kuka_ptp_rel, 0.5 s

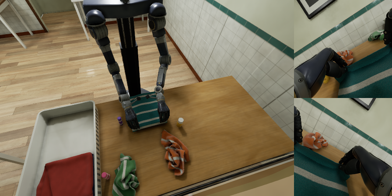R joints -26 15 21 59 -29 4 30, 643 -94 850, 63 17 -75, 77 0 64, 0, tips 16 39 125, 21 53 126, 3 51 125, -12 46 122, -27 49 109. L joints 26 23 -62 59 -87 -19 121, 644 86 850, 64 -17 -75, -76 0 -65, 0, tips 16 -38 124, 22 -53 126, 4 -50 125, -12 -47 122, -28 -49 109. Torso joints 670. Base. Camera 1045 -125 1733, -58 15 -80, 26 96 -1

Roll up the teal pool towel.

R: PTP_REL {A1 -9.11, A2 -0.65, A3 12.14, A4 -1.95, A5 4.71, A6 6.44, A7 -8.20}
L: PTP_REL {A1 1.17, A2 -1.57, A3 -2.30, A4 -1.76, A5 -12.94, A6 -3.19, A7 12.12}
